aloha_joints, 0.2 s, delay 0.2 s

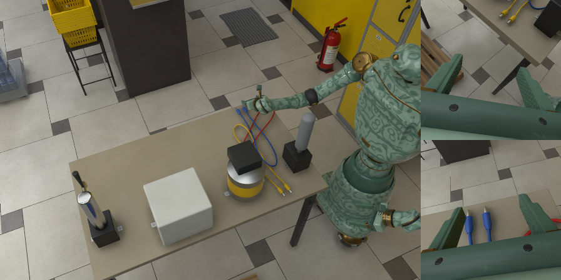R joints 42 18 -7 75 94 132 27, 533 -503 101, -5 -82 -57, -100 3 4, 77. L joints 5 59 7 112 -103 72 -63, 471 318 171, 48 -67 -57, -81 -58 0, 78. Torso joints 312. Base. Camera 1248 733 1564, -22 -58 -79, -92 39 -3
[0.096, 1.023, 0.122, 1.962, -1.797, 1.259, -1.104, 0.71, 0.731, 0.315, -0.130, 1.313, 1.642, 2.312, 0.474, 0.70, 0.312, 0.000, 0.000, 0.000]

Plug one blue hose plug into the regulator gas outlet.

[0.096, 1.023, 0.122, 1.962, -1.797, 1.258, -1.104, 0.71, 0.699, 0.297, -0.121, 1.350, 1.720, 2.266, 0.525, 0.70, 0.312, 0.000, 0.000, 0.000]
